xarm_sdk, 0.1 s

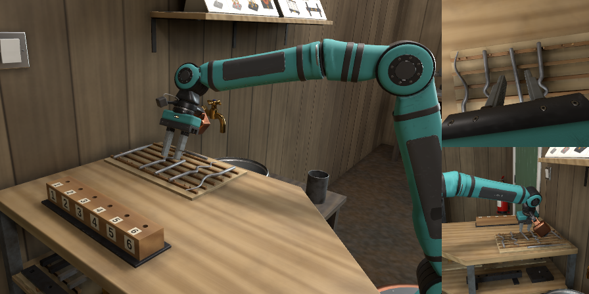R 845 49 911, 12 40 -91, 97 -26 1, 36. Base. Camera 409 942 1282, 29 -90 -33, -95 -32 4
arm.set_servo_cartesian([844.8, 49.0, 911.2, 179.3, -24.6, 75.3])
arm.set_gripper_position(278)
base.move(0.0, 0.0, 0.0)

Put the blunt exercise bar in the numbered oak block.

arm.set_servo_cartesian([845.3, 48.6, 909.5, 179.9, -24.9, 74.2])
base.move(0.1, 0.0, 0.0)
